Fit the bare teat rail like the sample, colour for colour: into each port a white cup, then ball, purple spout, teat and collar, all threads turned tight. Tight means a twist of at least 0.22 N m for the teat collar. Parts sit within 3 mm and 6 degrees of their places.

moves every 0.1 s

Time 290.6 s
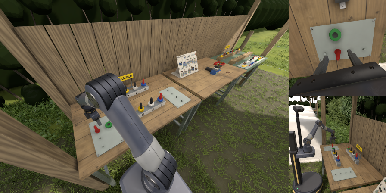C542 R416654351501600501570500429063e472548310

R483510491499492501500
R489507493500494501500
R494504496500496500500
R498501498
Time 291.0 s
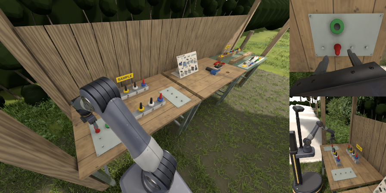C542 R410658348501600500577500436063e468551310

hold
hold
hold
R501500500
hold
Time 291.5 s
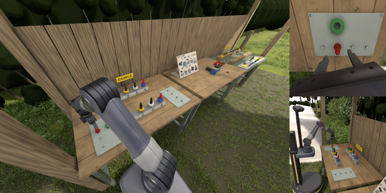C542 R409658348501600500577499436063e467551310

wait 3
R502499500
R503499500
hold
hold
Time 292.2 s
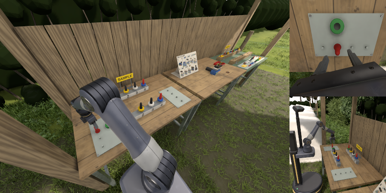C542 R410658348501600500577499436063e468551310

hold
R501502500500500501469
R501506499
R501513499
R501519499
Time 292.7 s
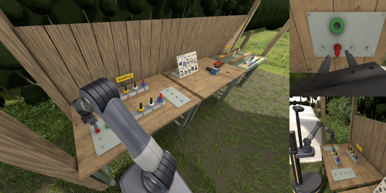C542 R410661348500600500577500436043e467552310

R501522499
R501521500
R501515500
R501509500
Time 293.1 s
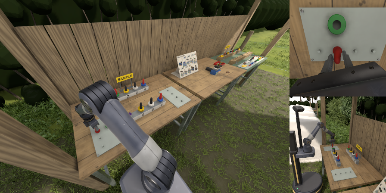C542 R410670348500600500577500436032e463556313

hold
hold
hold
R502499500500500500485
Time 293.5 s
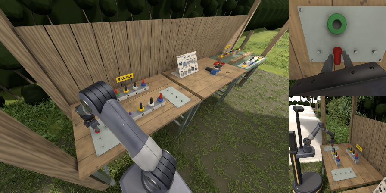C542 R410671348500600500577500436031e463557313

hold
hold
hold
R501500499500500500494
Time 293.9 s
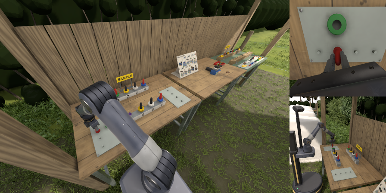C542 R410671348500600500577500436019e463557313

hold
hold
R501499499
R501497499
R501494499500500500496
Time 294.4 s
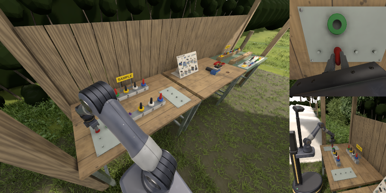C542 R410671348500600500577500436017e463557313

R502488500500500500509
R503482500500499500500
R506477502500497500500
R511476505500494500500
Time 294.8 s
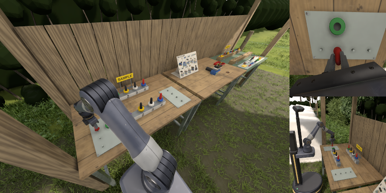C542 R411663348500600500579500438018e466553311

R518476507500490500500
R523478509500487500500
R526480511500485500500
R528482513500483500500
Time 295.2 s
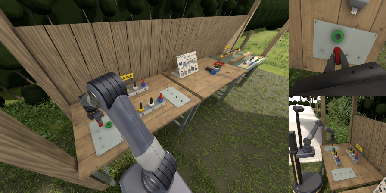C542 R421654353500600500590500456018e474547310

R530484513500482500500
R530486513500482500500
R531487513500481500500
R530488513500481500500
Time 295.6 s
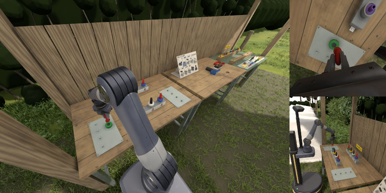C542 R434648359499600500599501483018e483542310

R530490513500481500500
R530491513500482499500
R531491513500482499500
R530492513500482500500
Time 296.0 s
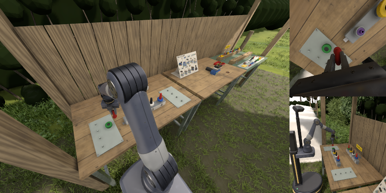C542 R447644365500600500599500511018e490539310

R530493513500481500500
R530495513500481500500
R529495513500482500500
R529496513500482500500
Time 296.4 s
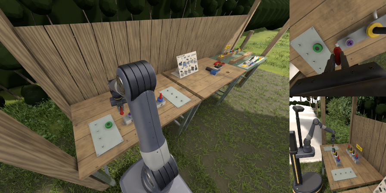C542 R460642370499600500592501539018e497537310

R527498511500483500500
R524500509501486500500
R520502508501488499500
R515503507500491499500
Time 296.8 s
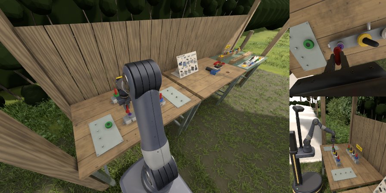C542 R461640375500600500582500558018e493534312

R510504505500494500500
R507505503500496500500
R503504500500498500500
R501502499
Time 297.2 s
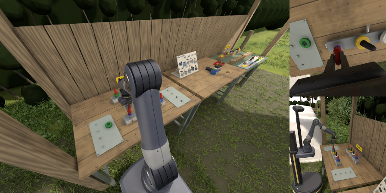C542 R471644376500600500579500561018e501537313

hold
R501500500
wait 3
R500499499
hold
hold
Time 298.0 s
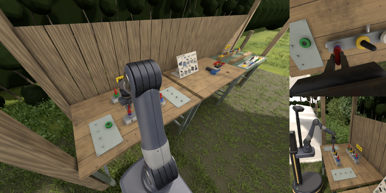C542 R471644376500600500579500561018e501537313

R500500500
hold
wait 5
R501502499
R501505500
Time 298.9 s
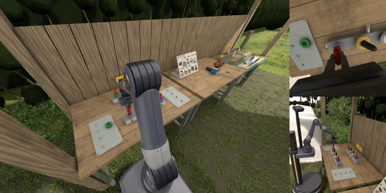C542 R471645376500600500579500561018e501537313

R501510500
R500513500
R500513500
R501511500
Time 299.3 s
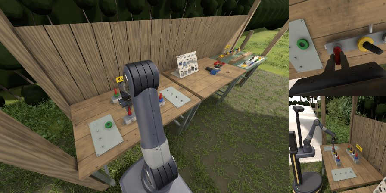C542 R471650376500600500579500561019e500539316

R501509499500500500506
R501509499
hold
hold
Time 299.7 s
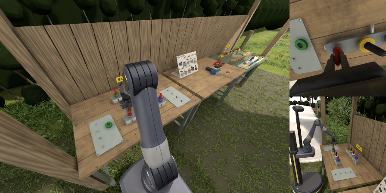C542 R464650376500600500579500562019e492537317

R500501500
hold
hold
hold
R501499500500500500540
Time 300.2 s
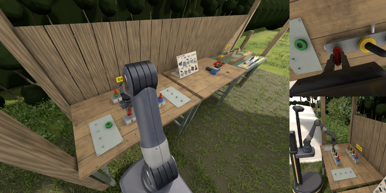C542 R471653376500600500579500561021e499540317

R501499500500500500540
R500499500500500500540
R500499499500500500538
R501500499
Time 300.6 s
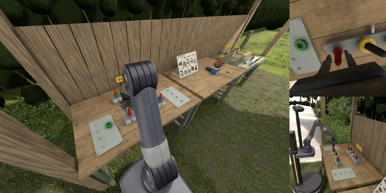C542 R471653376500600500579500561049e499540317

hold
hold
hold
R500498500
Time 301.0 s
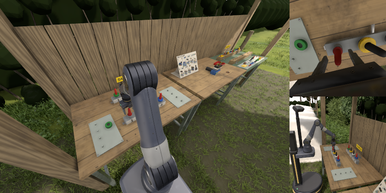C542 R471653376500600500579500561069e499540317

R500494500
R501489499
R501482499
R500477500500499500500
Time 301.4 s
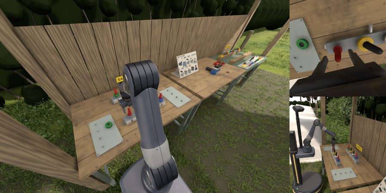C542 R471648376500600500579500561069e500538315

R498476499500497500500
R495480497500495500500
R492484496500493500500
R489489496500490500500
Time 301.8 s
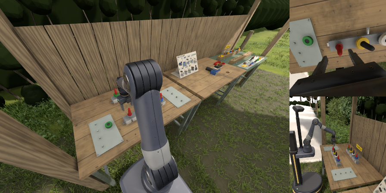C542 R469640375500600500574500567069e501536311

R487494495500488500500
R485498494500485501500
R483502493500483501500
R481505492500482500500
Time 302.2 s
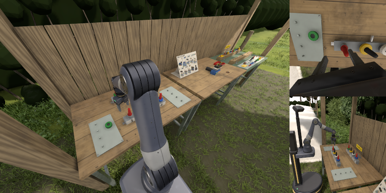C542 R462638373500600500558500582069e499536310

R480508492500482500500
R480510493500482500500
R481512493500482500500
R481514492500482500500
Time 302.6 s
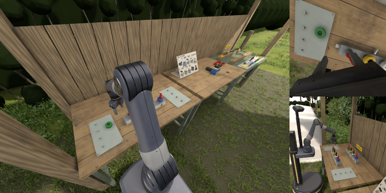C542 R453643370500600500533500594069e494538311

R481515492500481500500
R481516493500482501500
R481517492500482501500
R481518492500482500500
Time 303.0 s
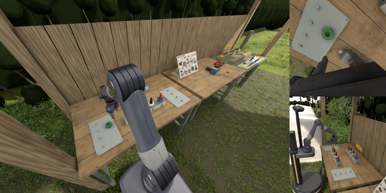C542 R444650366500600500505500600069e488541313

R481519493500482500500
R481521493500482501500
R482522492500482500500
R483521493500484500500
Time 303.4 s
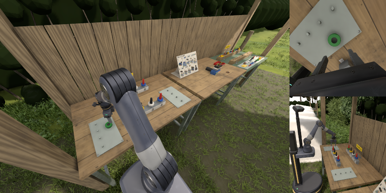C542 R436660363500600500477500597069e480546316

R485520494500486500500
R488518495500488501500
R491515496500490501500
R493512497500493500500
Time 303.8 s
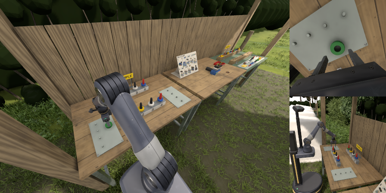C542 R430668361500600500459500591069e474551318

R496507498500496500500
R499503499
R500501499500499501500
hold
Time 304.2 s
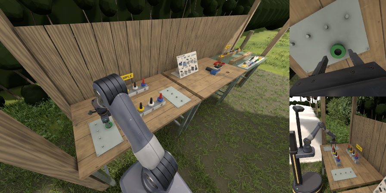C542 R428670360500600500456500590069e473553319

R501499500500500500500
hold
hold
R501503500
R500507500
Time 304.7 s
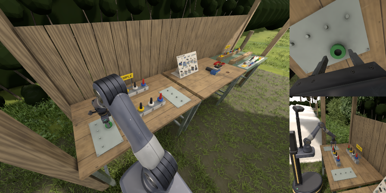C542 R428672360500600500456500590069e473553319

R500512500
R500515500
R500514500
R500509500
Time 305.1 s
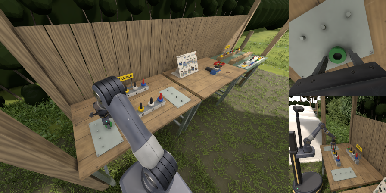C542 R428678361500600500456500590069e470556321

hold
hold
hold
hold
R501500500500500500478
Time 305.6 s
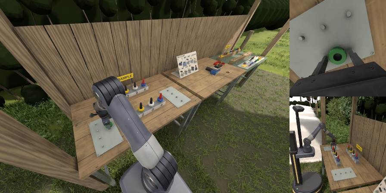C542 R428678361500600500456500590069e470557322

hold
hold
hold
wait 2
R501498499
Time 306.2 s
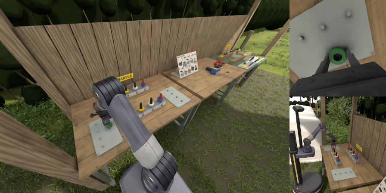C542 R428678361500600500456500590055e470557322

R501496499
R502494500
R504492500500498500500
R506490501500496500500
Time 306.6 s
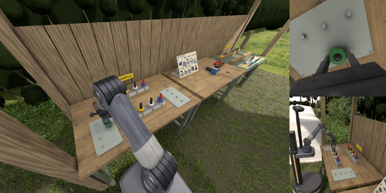C542 R429676361500600500454500589055e471556321

R508486502500494500500
R511482503500492500500
R514478504500489500500
R516476505500486500500
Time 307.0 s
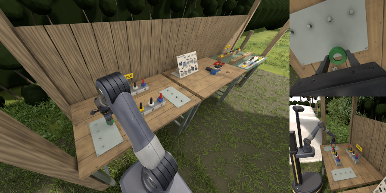C542 R433667362500600500441500581055e476551319

R519473506500484500500
R521472506500483500500
R521472506500483500500
R521473507500483500500
